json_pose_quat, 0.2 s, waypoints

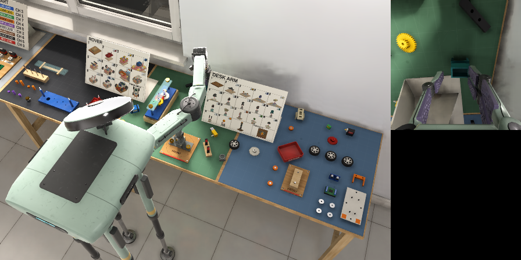R 884 -102 84, -2 -13 -99, 100 -8 -1, 54. Base. Camera -420 -670 1669, 51 26 -82, 41 -91 -3
{"arm": {"position": [0.884, -0.102, 0.084], "rotation": [0.042, 0.734, 0.676, -0.052], "gripper": 0.054}, "base": [0.000, 0.000, 0.000]}

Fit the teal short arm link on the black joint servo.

{"arm": {"position": [0.894, -0.103, 0.065], "rotation": [0.044, 0.738, 0.672, -0.051]}}
